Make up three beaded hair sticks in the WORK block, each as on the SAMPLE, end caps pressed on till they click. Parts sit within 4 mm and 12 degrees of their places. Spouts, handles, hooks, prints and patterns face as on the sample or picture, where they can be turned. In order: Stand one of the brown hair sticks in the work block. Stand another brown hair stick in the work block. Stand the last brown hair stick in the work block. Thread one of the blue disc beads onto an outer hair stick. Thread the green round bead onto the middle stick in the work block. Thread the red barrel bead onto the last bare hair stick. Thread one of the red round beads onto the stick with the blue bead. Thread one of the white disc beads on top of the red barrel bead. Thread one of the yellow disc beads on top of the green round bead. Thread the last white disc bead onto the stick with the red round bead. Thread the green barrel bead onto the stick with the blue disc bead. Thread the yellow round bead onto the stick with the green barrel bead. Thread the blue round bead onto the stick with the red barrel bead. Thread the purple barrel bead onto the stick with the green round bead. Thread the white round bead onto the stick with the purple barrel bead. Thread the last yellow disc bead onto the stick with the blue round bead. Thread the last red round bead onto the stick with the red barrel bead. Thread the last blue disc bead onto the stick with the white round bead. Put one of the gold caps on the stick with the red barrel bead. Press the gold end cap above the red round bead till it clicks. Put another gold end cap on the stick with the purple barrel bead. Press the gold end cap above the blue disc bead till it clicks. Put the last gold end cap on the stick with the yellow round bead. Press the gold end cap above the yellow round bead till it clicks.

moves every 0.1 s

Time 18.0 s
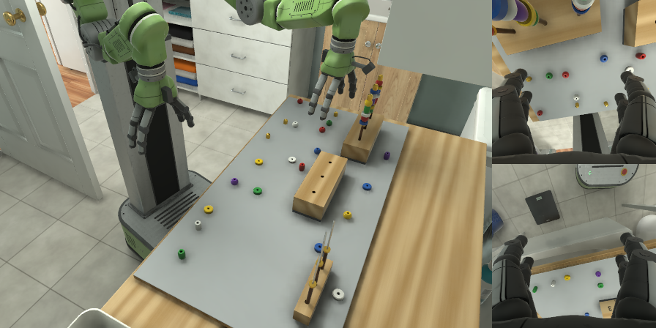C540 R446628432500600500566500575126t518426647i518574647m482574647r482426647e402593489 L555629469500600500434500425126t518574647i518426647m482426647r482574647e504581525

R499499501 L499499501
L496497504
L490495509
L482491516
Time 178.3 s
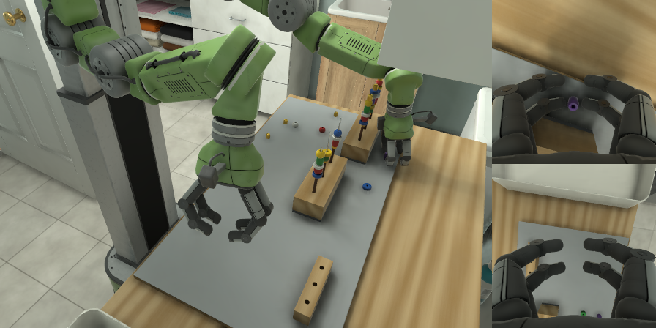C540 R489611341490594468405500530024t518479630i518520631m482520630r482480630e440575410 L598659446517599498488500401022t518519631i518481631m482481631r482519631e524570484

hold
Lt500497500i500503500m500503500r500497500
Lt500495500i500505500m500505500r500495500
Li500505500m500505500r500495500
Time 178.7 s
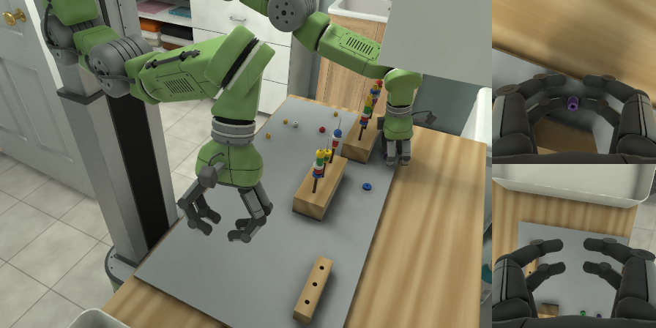C540 R489611341490594468405500530024t518479630i518520631m482520630r482480630e440575410 L598659446517598498488500401017t518517631i518483631m482483631r482517631e524571484

Lt500499500i500501500m500501500r500499500
Lt500496497i500508496m500508496r500492496
Lt500490493i500516490m500517489r500484490
Lt500486491i500521485m500523484r500478485
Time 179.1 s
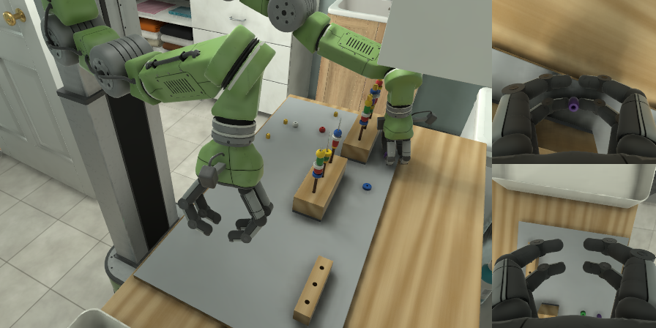C540 R489611341490594468405500530024t518479630i518520631m482520630r482480630e440575410 L598659446517598498488500401002t518510628i518493627m482487629r482513629e524571484

Lt500492495i500512492m500519488r500482488
Lt500505505i500491506m500499502r500500502
hold
Li500492505
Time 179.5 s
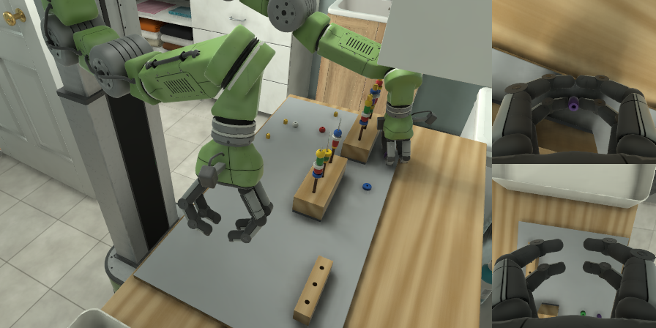C540 R489611341490594468405500530024t518479630i518520631m482520630r482480630e440575410 L598659446517598498488500401005t518511629i518490629m482486631r482514631e524571484

Lr500500501
hold
Lr500499500
hold
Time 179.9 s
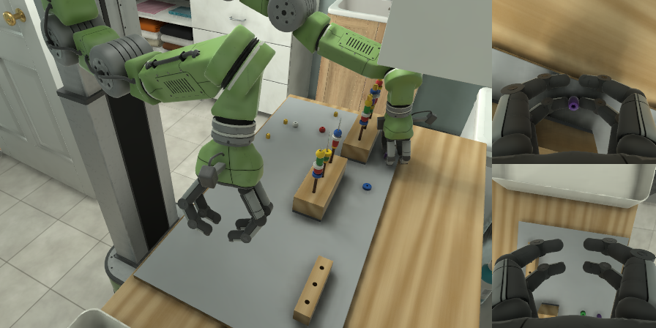C540 R489611341490594468405500530024t518479630i518520631m482520630r482480630e440575410 L598659446517598498488500401010t518513631i518487630m482486631r482514632e524571484

Lm500502499r500498499
hold
hold
Lm500502499r500498499
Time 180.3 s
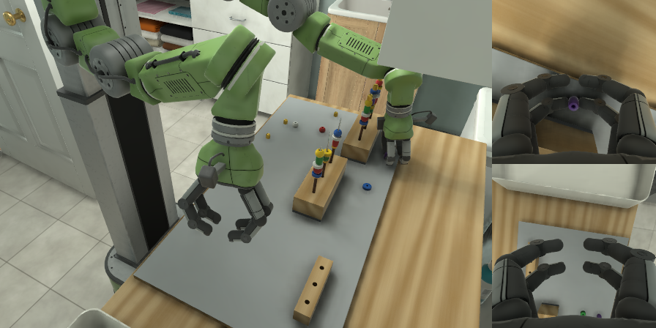C540 R489611341490594468405500530024t518479630i518520631m482520630r482480630e440575410 L598659446517598498488500401010t518513631i518487630m482486631r482514631e524571484

hold
Lm500503499
L498497502r500498498
L498491502
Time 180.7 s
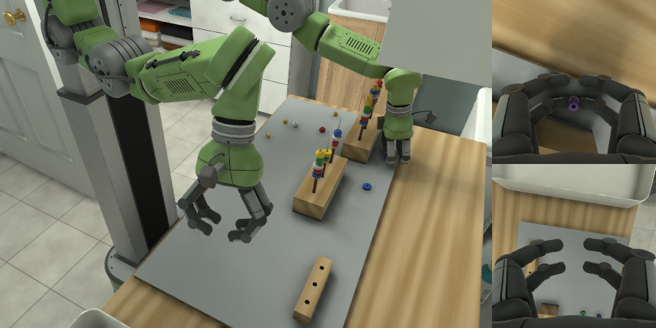C540 R489611341490594468405500530024t518479630i518520631m482520630r482480630e440575410 L598658446517599498488500401010t518513631i518487630m482486631r482514631e523571484

L498484501r500497498
L496477497500496500500
L493472492500490500500r500497499
L490470485500485500500
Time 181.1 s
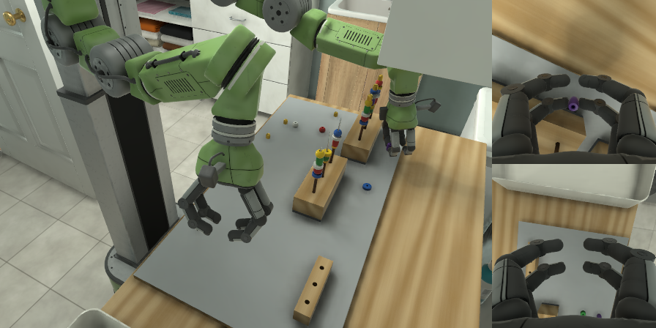C540 R489611341490594468405500530024t518479630i518520631m482520630r482480630e440575410 L596648443518598500497500400010t518513631i518487630m482486631r482514630e521571484

L488470478500483500500m500503498
L487470474500483500500r500497499
L485471474500483500500
L482473475500482500500
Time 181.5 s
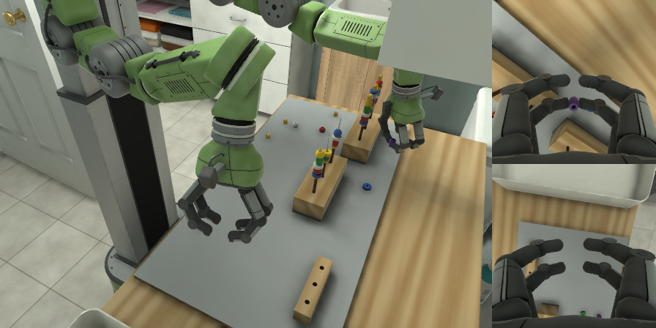C540 R489611341490594468405500530024t518479630i518520631m482520630r482480630e440575410 L591636432518598504524500403010t518513631i518487630m482487631r482514631e518566477

L478473477500482501500
L474472480500483501500m500503499r500496499
L471473483500483500500
L468475486500482500500
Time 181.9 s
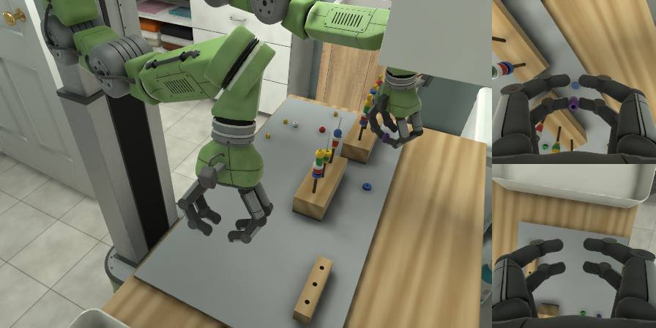C540 R489611341490594468405500530024t518479630i518520631m482520630r482480630e440575410 L579624423516598508549499413010t518513631i518487630m482486631r482513631e514562471

L465477489500482501500
L463478492500483501500m500504498
L462479494500483501500
L461480495501483501500
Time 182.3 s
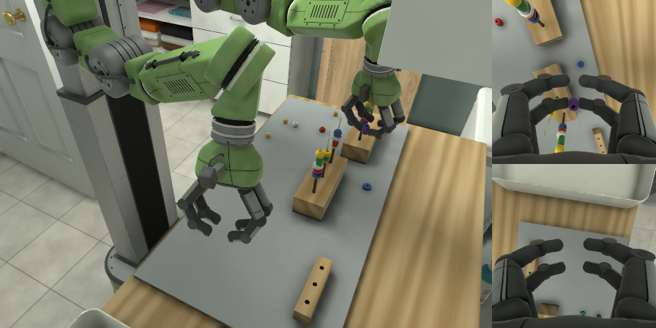C540 R489611341490594468405500530024t518479630i518520631m482520630r482480630e440575410 L563615419513598511570499429010t518513631i518487630m482486631r482513631e505562470

L460481495501483501500r500496498
L459483494500483500500
L460486495500483501500
L469494497501487501500
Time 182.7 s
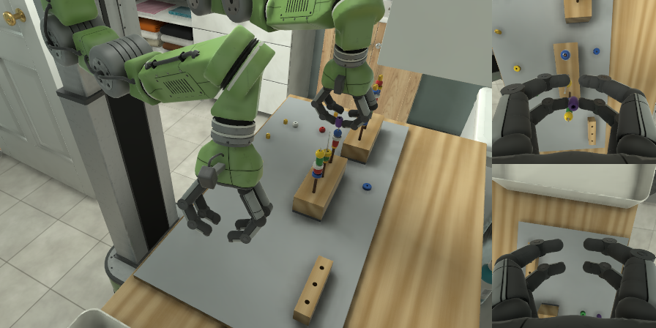C540 R489611341490594468405500530024t518479630i518520631m482520630r482480630e440575410 L547608416510599514586499448010t518513631i518487630m482486631r482513631e497561469

L480502498501491501500
L490505500501495501500
L497502501500498501500
Lm500505498
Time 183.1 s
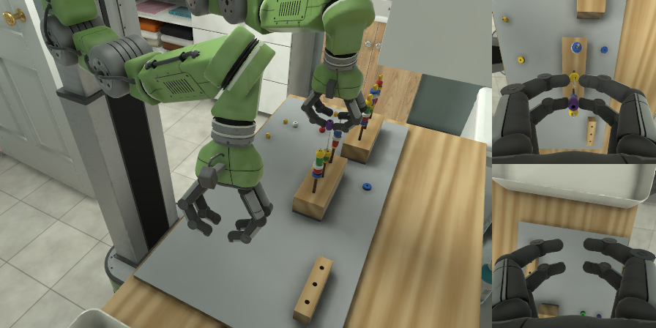C540 R489611341490594468405500530024t518479630i518520631m482520630r482480630e440575410 L543610415508598516589500454010t518513631i518487630m482486631r482513631e495562469

Lr500496498
hold
hold
L501502506
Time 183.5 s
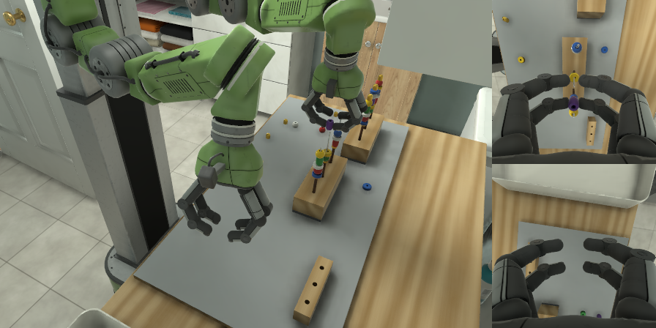C540 R489611341490594468405500530024t518479630i518520631m482520630r482480630e440575410 L543610415508598516589500454010t518513631i518487630m482487631r482513631e495561469

L504505510
L504506510
L503507508
L501506505
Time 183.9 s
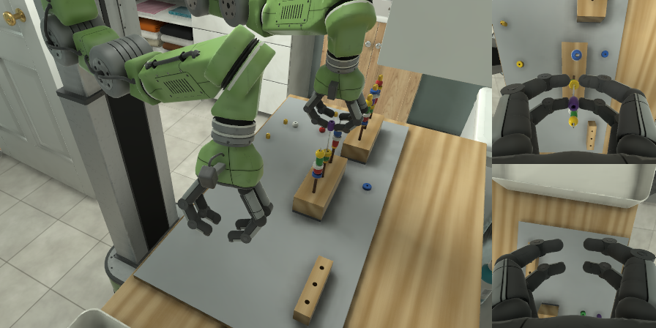C540 R489611341490594468405500530024t518479630i518520631m482520630r482480630e440575410 L544612418508599515589500454010t518513631i518487630m482487631r482513631e495564471

L500507503r500496497
L499508502
L499511501
L499518501r500496498
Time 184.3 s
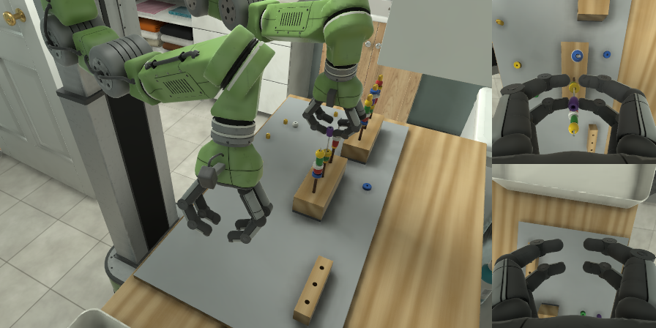C540 R489611341490594468405500530024t518479630i518520631m482520630r482480630e440575410 L544616418508598516589500454010t518513631i518487630m482487631r482513630e495567471

L500523502
L500522502
L500518502t500503500i500497500m500502498r500499499
L499510502t500505500i500495500m500499498r500502499
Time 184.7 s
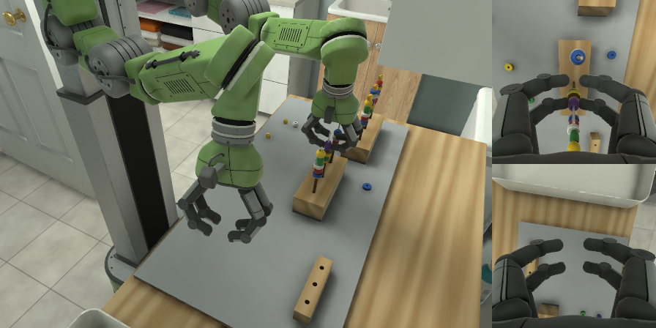C540 R489611341490594468405500530024t518479630i518520631m482520630r482480630e440575410 L545626419508598516589500454013t518515631i518486631m482487630r482514630e495572471

Lm500498498r500502499
L499499501m500497499r500502499
Lm500497500r500502500
Lm500497501r500502501
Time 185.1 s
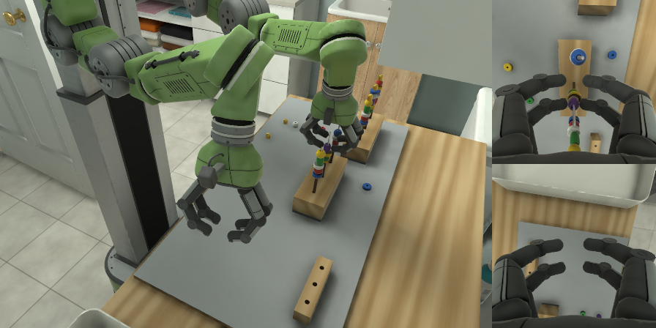C540 R489611341490594468405500530024t518479630i518520631m482520630r482480630e440575410 L545627419508598516589500454020t518518631i518482631m482483629r482517629e495573472

hold
Lm500499501r500501501
hold
Lm500500501
hold
hold
hold
L500499502
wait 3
L500489501
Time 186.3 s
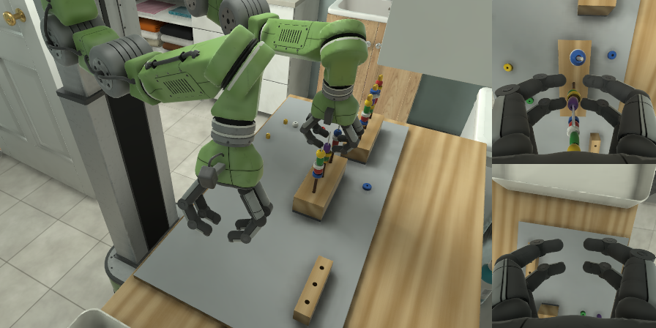C540 R489611341490594468405500530024t518479630i518520631m482520630r482480630e440575410 L545626419508598516589500454020t518518631i518482631m482482631r482517630e495573472

L500477501t500503500i500497500m500497500r500503500
L500463501500502499500
L499455504501505499500r500503500
L498461519501510500500
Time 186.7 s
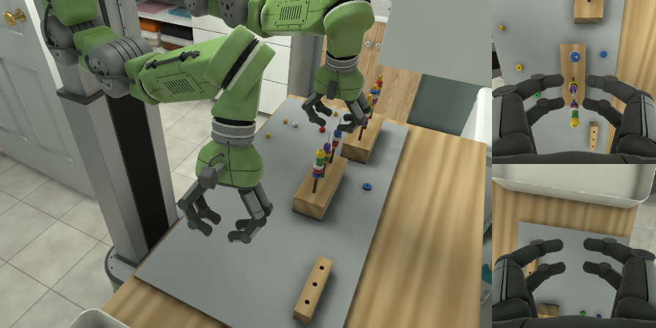C540 R489611341490594468405500530024t518479630i518520631m482520630r482480630e440575410 L545610419510598515586499449025t518521631i518479631m482479631r482520630e495565471

L497476536502514500500
L496495548502516499500
L495509552502516499500
L495519553503516499500
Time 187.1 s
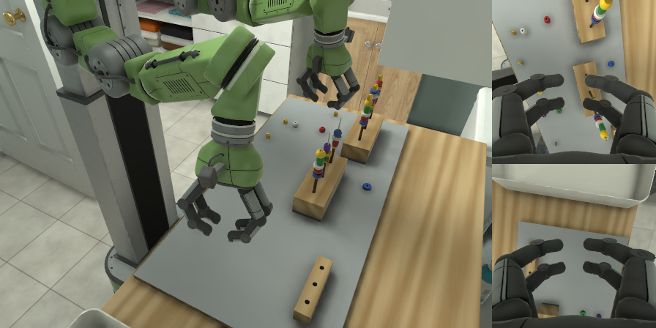C540 R489611341490594468405500530024t518479630i518520631m482520630r482480630e440575410 L543609439515598514572499430026t518521631i518479631m482479631r482521630e487566486

L496524550503516498500
L496529547502517498500
L495532545502517499500
L495534543502516499500
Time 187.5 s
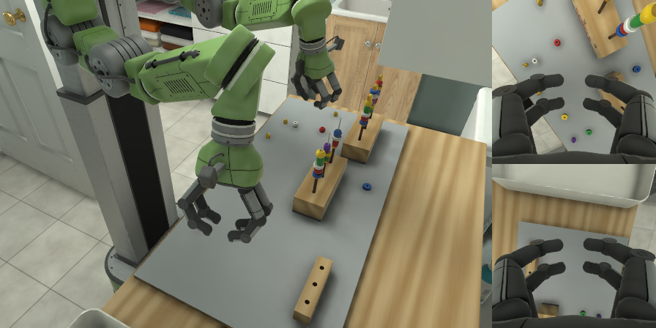C540 R489611341490594468405500530024t518479630i518520631m482520630r482480630e440575410 L542622459521597512552499415026t518521631i518479631m482479631r482521630e477576503

L496536540502516498500
L496539538502516498500
L495539537501516498500
L495539537501516498500
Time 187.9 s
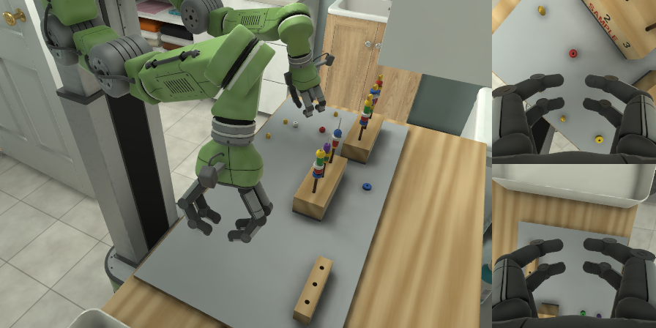C540 R489611341490594468405500530024t518479630i518520631m482520630r482480630e440575410 L540639475526596507529500404026t518521631i518479631m482479631r482521630e465585516

L496537535501515497500
L496530528501512498500
L497520519500508499500
L498510510500504499500
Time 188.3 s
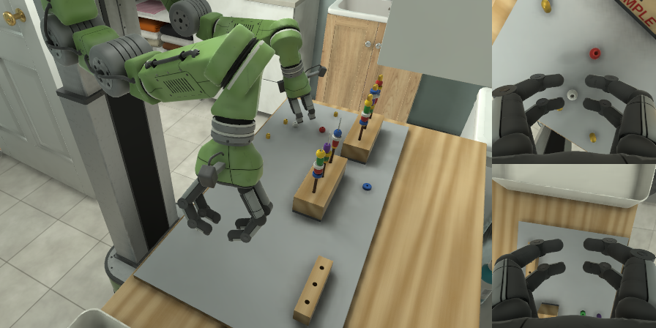C540 R489611341490594468405500530024t518479630i518520631m482520630r482480630e440575410 L539650486529596504514500401026t518521631i518479631m482479631r482521630e456589523

hold
hold
hold
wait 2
L500500500
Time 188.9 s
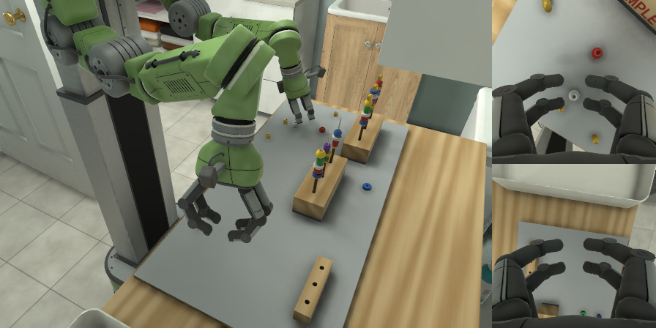C540 R489611341490594468405500530024t518479630i518520631m482520630r482480630e440575410 L539650486529596504514500401026t518521631i518479631m482479631r482521630e455589523

hold
hold
hold
L499505501500501500500
L499511500
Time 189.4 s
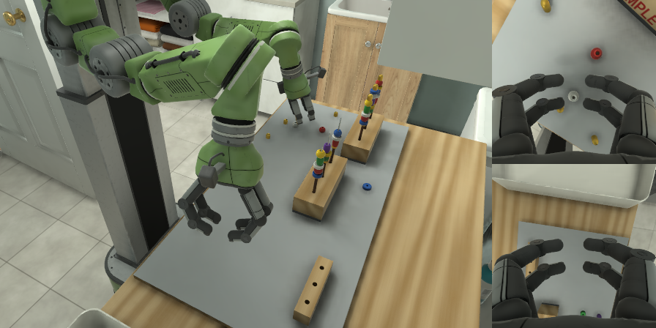C540 R489611341490594468405500530024t518479630i518520631m482520630r482480630e440575410 L539651486529596504513500401026t518521631i518479631m482479631r482521630e455590523

L499514500
L499513501
L499511501
L499510501
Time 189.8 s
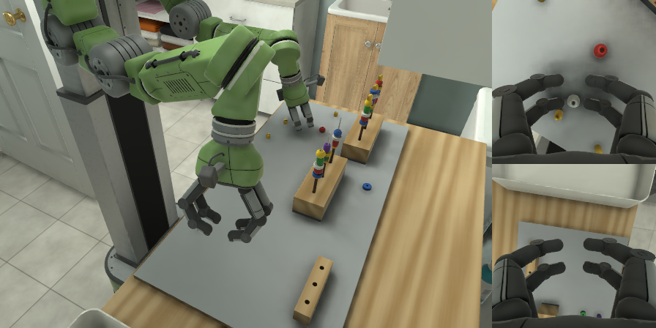C540 R489611341490594468405500530024t518479630i518520631m482520630r482480630e440575410 L539657486529596504513500401026t518521631i518479631m482479631r482521630e455591523

L499506500
hold
L499500501
Lt500496500i500503500m500503500r500497500
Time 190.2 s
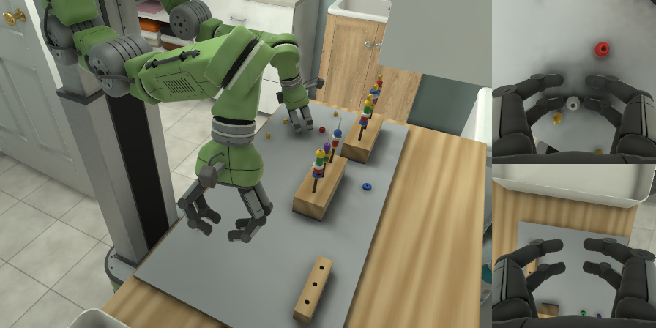C540 R489611341490594468405500530024t518479630i518520631m482520630r482480630e440575410 L539659485529596504513500401026t518521631i518479631m482479630r482521630e455592523

Lt500494500i500505500m500505500r500495500
Li500505500
Lt500501500i500501500m500501500r500499500
Lt500497497i500508496m500508496r500492496
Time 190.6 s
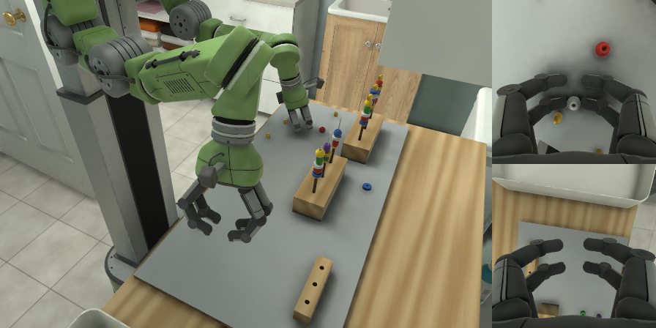C540 R489611341490594468405500530024t518479630i518520631m482520630r482480630e440575410 L539659485529596504513500401016t518516631i518484631m482483630r482517630e455592523

Lt500490493i500517490m500517490r500483490
Lt500485490i500522484m500523484r500477484
Lt500491495i500513491m500520487r500480488
Lt500506505i500490507m500499502r500501503
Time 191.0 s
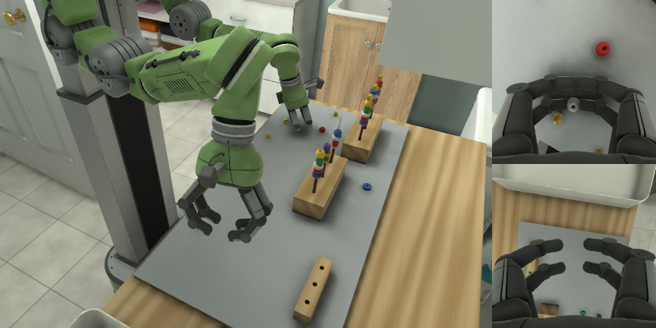C540 R489611341490594468405500530024t518479630i518520631m482520630r482480630e440575410 L539659485529596504513500401000t518508624i518495624m482486628r482514628e455592523

Lt500507506m500499503r500501504
Lr500501503
Lm500501501
hold
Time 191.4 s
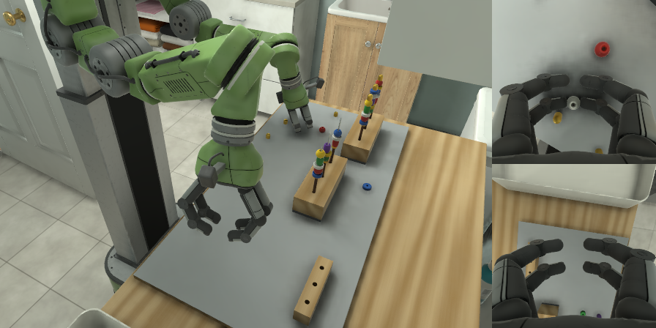C540 R489611341490594468405500530024t518479630i518520631m482520630r482480630e440575410 L539659485529596504513500401012t518514630i518486630m482484631r482516631e455592523

hold
Lm500502500r500499500
hold
Lr500498500
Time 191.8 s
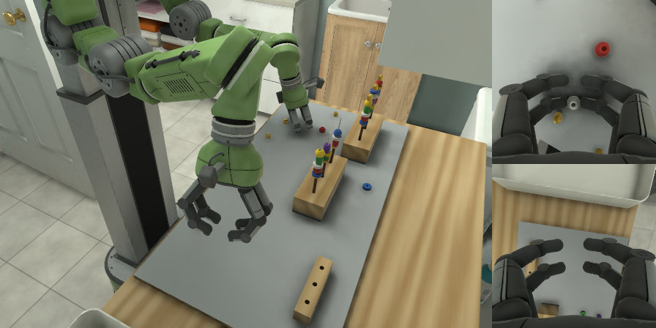C540 R489611341490594468405500530024t518479630i518520631m482520630r482480630e440575410 L539659485529596504513500401013t518515630i518486631m482484632r482516631e455592523

L499499501m500502499
L499492501m500503499
L500484499500499500500r500498499
L500474493500494500500r500497498
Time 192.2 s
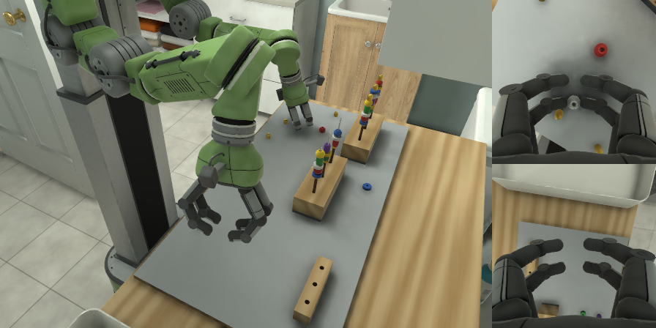C540 R489611341490594468405500530024t518479630i518520631m482520630r482480630e440575410 L539655485529596504513500401013t518515630i518486631m482484632r482516632e455591523

L501467486500490499500
L502462477500487500500m500503498
L502462470500485500500e525493481
L502462466500485500500r500497498e527494476
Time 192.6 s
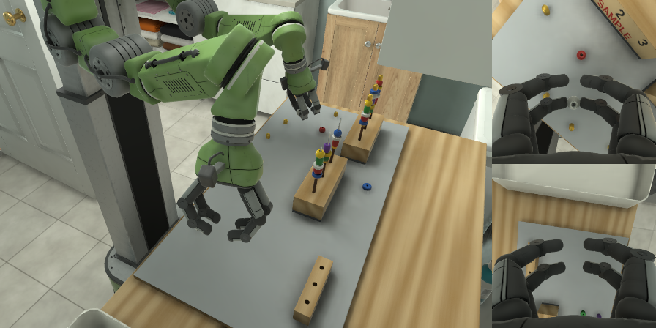C540 R489611341490594468405500530024t518479630i518520631m482520630r482480630e440575410 L540640476528595509531500405013t518515630i518486631m482485631r482516631e462588518

L502463465500485500500m500503498e528493471
L502463464500484501500e528488468
L502464463500484501500m500504498
L502467462499485500500r500496498
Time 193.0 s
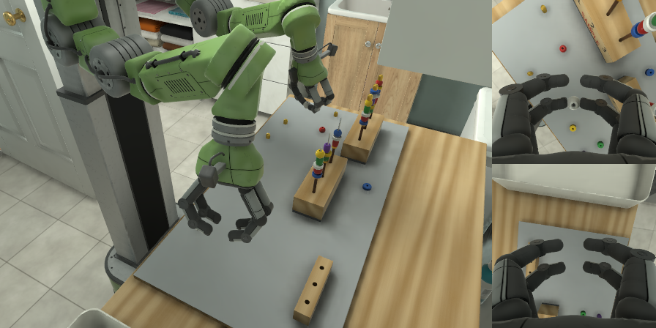C540 R489610341490594468405500530024t518479630i518520631m482520630r482480630e440575410 L541624460525595516553500415013t518515630i518486631m482485631r482516631e474582505

L501470460499485500500
L502472458500484500500
L502475456500484500500
L502479454499485500500
